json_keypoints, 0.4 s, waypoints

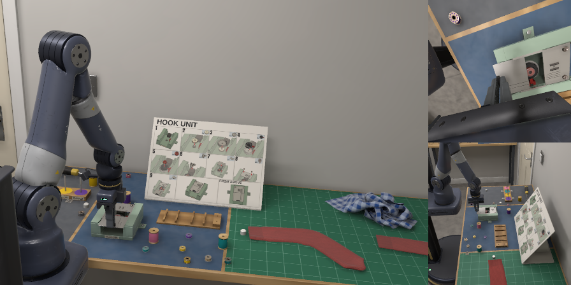R 308 -119 63, -1 0 -100, 100 -1 -1, 6. Base. Camera -907 -490 814, 93 6 -36, 8 -99 6
{"arm": {"points": [308.9, -118.9, 183.2, 294.8, -119.1, 63.3, 321.1, -119.3, 63.1]}, "base": [0.0, 0.0, 0.000]}

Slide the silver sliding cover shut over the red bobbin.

{"arm": {"points": [338.7, -118.5, 183.0, 328.7, -119.2, 63.0, 348.9, -119.2, 63.0]}, "base": [0.3, 0.4, 0.000]}
